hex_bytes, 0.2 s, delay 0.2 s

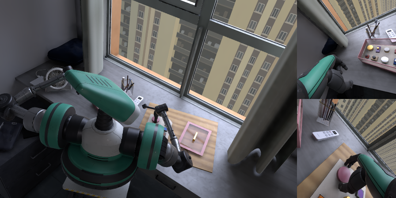R 204 1211 1153, -1 100 0, 16 0 99, 59, tips 15 10 125, 24 83 126, 6 84 125, -10 40 65, -22 40 58. L -285 1016 1146, 1 100 0, -1 0 -100, 23, tips 15 -21 124, 15 -73 126, 7 -44 74, -10 -40 66, -22 -39 60. Base. Camera 2046, 8 67 74, 99 -13 0

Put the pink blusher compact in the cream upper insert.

8057FF738800800800630800800800800800800800800800800800800800800800800800800800800800C12800800800800800800800800800800800800800800800800800800
